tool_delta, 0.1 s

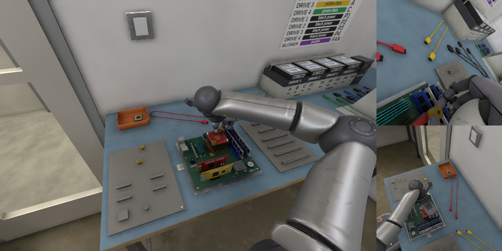R 118 418 434, -1 100 0, 81 1 59, 3, tips 14 27 90, 17 49 91, 5 37 55, -8 34 49. Base. Head -30 42. Camera 476, 0 67 74, 100 0 0

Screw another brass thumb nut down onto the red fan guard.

R499498502500499569497t502509496i501491495m500500499r500500499 B500500500 E499500
